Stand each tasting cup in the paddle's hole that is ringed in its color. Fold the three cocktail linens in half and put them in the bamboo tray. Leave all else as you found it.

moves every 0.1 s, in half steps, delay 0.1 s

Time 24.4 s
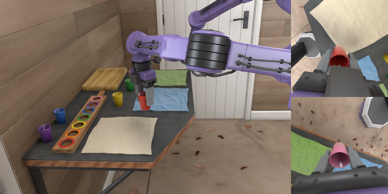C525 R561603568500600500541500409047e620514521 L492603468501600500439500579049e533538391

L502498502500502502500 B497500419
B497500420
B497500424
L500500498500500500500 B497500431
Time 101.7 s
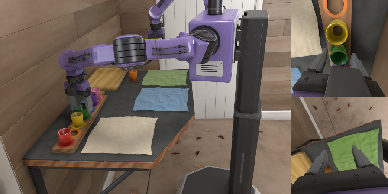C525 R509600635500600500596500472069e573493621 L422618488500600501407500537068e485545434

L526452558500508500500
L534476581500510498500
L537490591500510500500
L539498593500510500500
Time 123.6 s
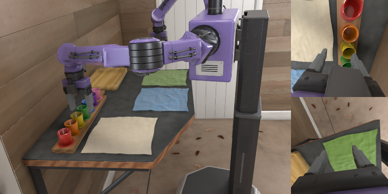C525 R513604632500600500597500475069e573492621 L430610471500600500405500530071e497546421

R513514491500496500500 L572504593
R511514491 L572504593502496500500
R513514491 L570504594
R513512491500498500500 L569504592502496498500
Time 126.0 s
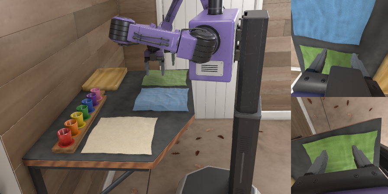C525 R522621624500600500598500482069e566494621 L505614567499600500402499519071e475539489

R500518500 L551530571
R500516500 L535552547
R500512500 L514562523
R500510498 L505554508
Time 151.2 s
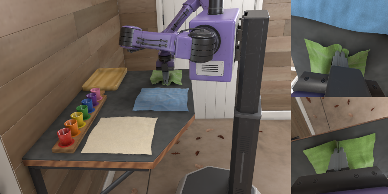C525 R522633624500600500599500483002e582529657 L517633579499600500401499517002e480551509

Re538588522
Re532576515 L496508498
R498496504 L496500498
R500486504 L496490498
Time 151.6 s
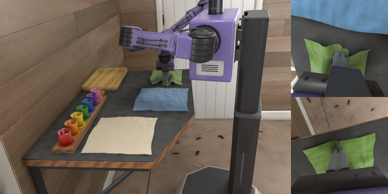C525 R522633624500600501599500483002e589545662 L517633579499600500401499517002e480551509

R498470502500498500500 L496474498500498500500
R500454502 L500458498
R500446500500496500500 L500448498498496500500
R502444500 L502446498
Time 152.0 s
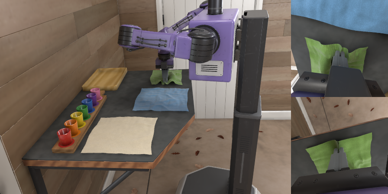C525 R522629624500600500599500484002e592547662 L517629579499600501401499516002e480549508

R500446502500496498500e512504499 L500444498498496498500
R500446502500496498500e512502499 L498446498
R498446502 L498446498500496498500
R496444502500496500500 L496446498
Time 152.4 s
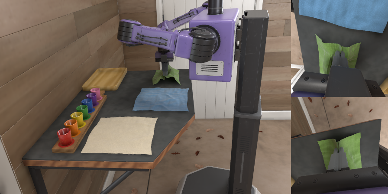C525 R522620624500600500599500485002e595548662 L517620579499600500401499514002e480544506

R494444501 L496446498498496500500
R492444501 L492446499
R488446501 L488448499
R484448504 L484448500
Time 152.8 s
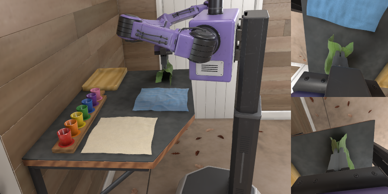C525 R522610624500600499599500487002e596546661 L516610579500600500401500512002e480539505

R480448502 L480450500
R480450502502498500500 L480450498
R478452502 L478454498
R480456502 L480458500
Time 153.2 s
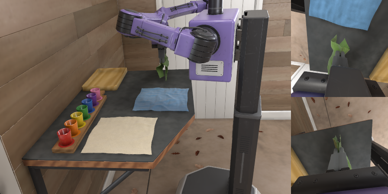C525 R519601624500600499599500488002e594541661 L513601579500600500401500512002e481535503

R482464502500500500500 L482466500
R486472501 L486474499
R490482503 L492484499
hold
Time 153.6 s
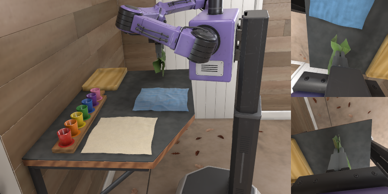C525 R516595624500600500599500488002e592536660 L510595579500600500401500512002e481531501

hold
hold
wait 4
R484498502 L484502500
R466498503502500502500 L468502499500500502500
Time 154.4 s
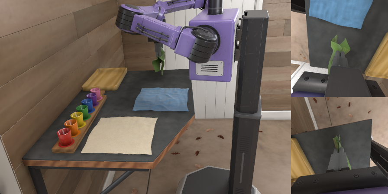C525 R515593624500600499599500488002e591536659 L509593580500600500401500512002e481531501

R444498504503500506500 L444500502501500506500
R428500505503500508500 L428500501501500508500
R418498506501500510500 L418500502501500508500
R416498506501500510500e438482486 L416500502501500508500
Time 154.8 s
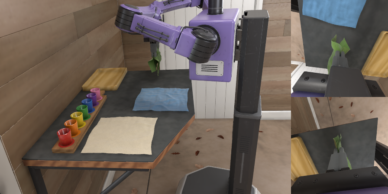C525 R507593625498600500599502488002e585532658 L501593580497600500401497512002e481530499

R414498507501500510500e438488486 L416502502501500508500
R416498506503500510500 L416500502499500510500
R414498507503500510500 L416500502499500510500
R414496507503500510500 L416500502499500510500
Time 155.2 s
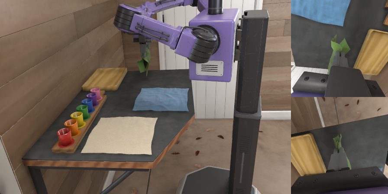C525 R493593626494600500599506488002e574529655 L487593581493600501401493512002e480530497

R416498506503500510500 L416500502501500508500
R416498506501500510500 L414500503501500508500
R416498506501500510500 L414500503501500508500
R414498507501500510500e443508478 L414502503501500510500
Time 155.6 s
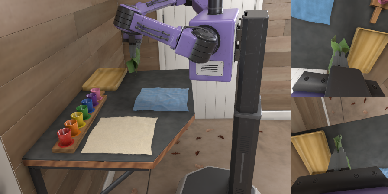C525 R480593626489599501599511488002e563527652 L474593582489599501401489512002e480531497

R414498507503500510500e443512476 L416502502501500510500
R414498507503500512500 L416502502501500512500
R414500507503500514500 L414502503499500514500
R414500509504500516500 L414502503499500514500
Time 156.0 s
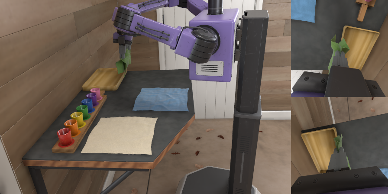C525 R465593627485599502598515488002e553528647 L460592582484599502402484512002e480532498

R414500509504500516500 L414504505500500516500
R414500509504500516500 L414504505502500516500
R414500509504500518500 L414504505502500518500
R414500509502500518500e453526471 L414504503502500516500
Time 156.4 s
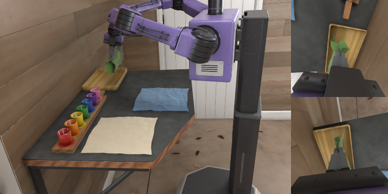C525 R449593628476597503596524489002e544530642 L443593583475597503404475512002e481534501

R414502509502500518500e453530469 L414502505502500516500
R414502509502500516500e450536463 L414502505502500516500
R415506511504500518500 L414508505502500518500
R416510508504500518500 L416514504502500518500
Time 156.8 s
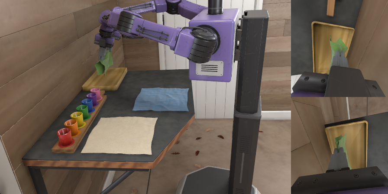C525 R436593629468595503594532489002e536535636 L431593584468595504406468511002e481537506

R427520509504500516500 L424522504500500516500
R439528508503502512500 L436530504499500512500
R455530509503502508500 L452532503499500508500
R469526507503502506500 L468528501501500506500
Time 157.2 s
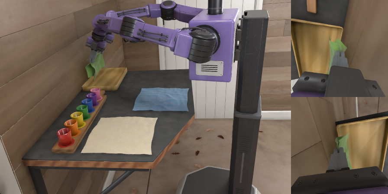C525 R422596630460591504591540490002e527542628 L417596585460592505409460511002e483544512

R482516504 L482516500
R492506503 L492508499
R498500502500500502500
hold
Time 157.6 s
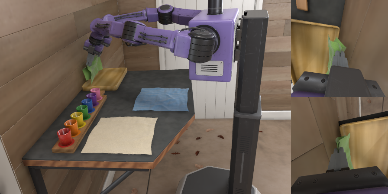C525 R417600631457590506590543489002e524546624 L411600586457590506410457511002e484547515

hold
hold
hold
hold
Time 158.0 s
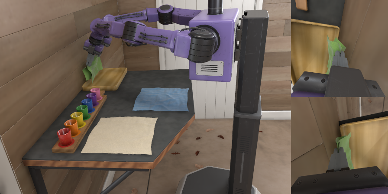C525 R417600631457590505589544489002e524546624 L411600586457590506410457511002e484548515

hold
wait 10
R498504504502500504500 L496508498498498504500
R494512505503500506500 L492514499499498508500
R492522505503500510500 L490526501499498512500
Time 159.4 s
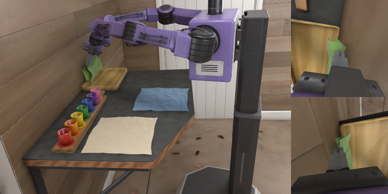C525 R416600631456590505589545489002e524546624 L411600586456590505411456510002e484548515

R492528505501500512500 L490530501499500514500
R502530504501500512500 L500534498501500514500
R514528503501500510500 L512530497501500510500
R524526502501500508500 L522528496501500508500
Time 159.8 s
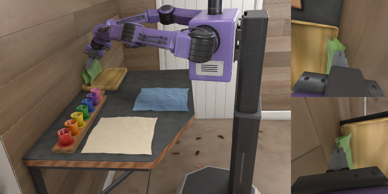C525 R416605631450587506586550490002e526547627 L410605586450586506414449510002e483549513

R528524499501500506500 L528526495499500506500
R530524499501500506500 L528526495499500506500
R528524499e527496531 L528526495501500506500
R530524499502500504500e527494529 L527526493
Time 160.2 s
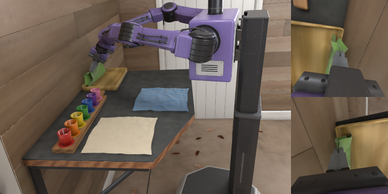C525 R420610631447584506584554490002e530544633 L415610586446584506416446510002e481548509

R528522499502500504500 L527526493500500504500
R530522499503500506500 L528526495499500506500
R530524501501500506500 L528524495
R530524501501500506500 L530526495501498506500
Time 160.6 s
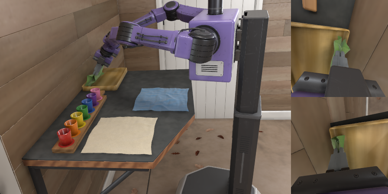C525 R425614630444583507582556491002e534543638 L419614585444583506418444510002e479547506

R528524501 L530526495501498506500
R528524499500500504500 L530526495
R528524499501500506500 L528526495498500504500
R530524499 L527526493498500504500
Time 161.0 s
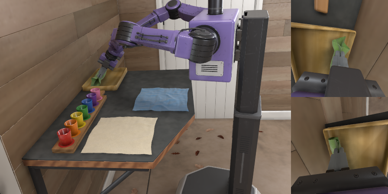C525 R430618630442581507581558491002e538542641 L425618585441581507420441509002e479547505

R530522499501502506500 L528526495501500506500
R530524499501502506500 L528524495501500506500
R528524499 L528526495501500506500
R528522499503500506500e518504516 L529526493
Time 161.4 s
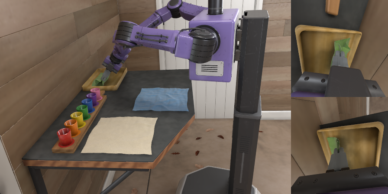C525 R435623629439579507579561491002e540541643 L429622584439579507422438509002e479547504

R530520501 L530524495500500504500
R530518501502500504500 L530518495500500504500
R530512501500500504500 L528514495499500506500
R524508500500500504500 L526510495
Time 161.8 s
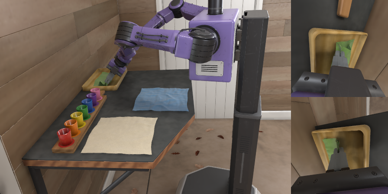C525 R440626629437578507577563491002e543541645 L434626583437577508423436509002e479547504

R520504500 L518506496
L512504497
L504502498500498500500
hold
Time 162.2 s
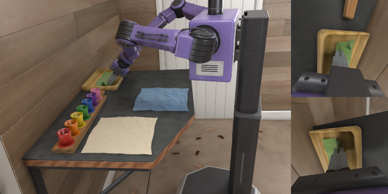C525 R443627628436577507576564491002e546542647 L437627583436576507424435509002e479546505

hold
R500498504502502502515 L502500498500500500516
hold
L500500498
R500498500500500500500
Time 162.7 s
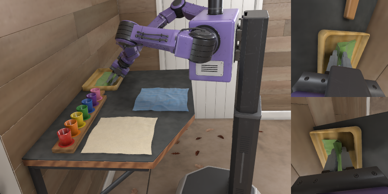C525 R443627629436576508576565491017e546542648 L437627583436576507424435509018e479546505

hold
hold
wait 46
R506494497 L506494499
R514488497 L514486499
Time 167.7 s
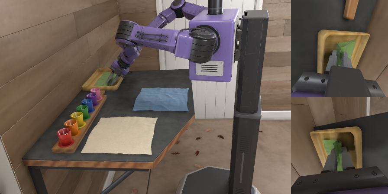C525 R443627629436576508576565491017e546542648 L437627583436576507424435509018e479546505

R522478496 L522474498
R528470495498500498500 L528468497
R532466495 L532464497
R532464495 L532464495500500498500
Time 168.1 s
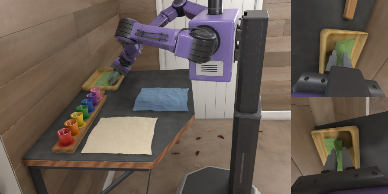C525 R445625628436576508576565491017e549539649 L440625583436576507424435509018e479543504

R532466495500500496500 L532464495500500496500
R530464495499500494500 L532464497499500494500
R532464495499500492500 L532464497499500492500
R530466495499500492500e529482509 L530464497499500492500
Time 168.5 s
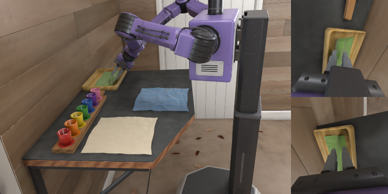C525 R452618627437578507577563491017e554535651 L446618582437577507423437509018e480538502

R530468495e527486507 L530466495
R526470497499500494500e525488508 L526468497499500494500
R522476498 L522476498
R516482498500500496500 L516482498500500496500
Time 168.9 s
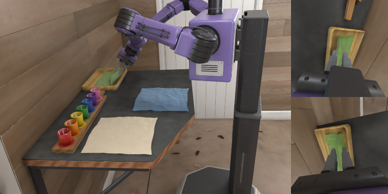C525 R457612626440580507579560490017e559532652 L451612581440580507421440509018e480534501

R508490497 L510490499
hold
hold
hold
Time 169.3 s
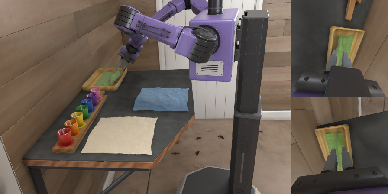C525 R459609626442581507580559490017e561531653 L453609581441581507420441509018e480532500

hold
B499500501
B493500511
B483500529
L501498494 B472499548
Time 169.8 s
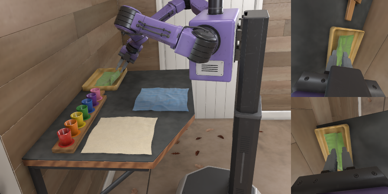C525 R459609626442581507580559490017e561531652 L453609581441581507420441509018e481532499

R503494492 L505496489500500500500 B466498558
B466498557
B472499545
B483499526
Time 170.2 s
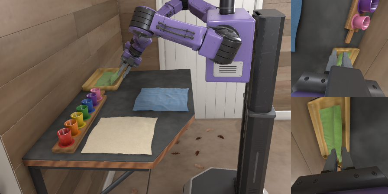C525 R457609601441581498581559503017e554531644 L459609555441581498419441497018e498532480

R497506510 L495504509
L495504509
hold
hold
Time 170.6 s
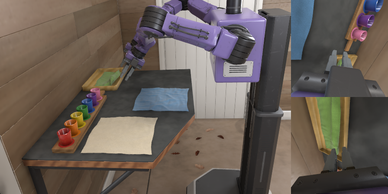C525 R458609595441581495581559507017e553531641 L462609549441581495419441493018e505532475

R504496498
hold
hold
hold
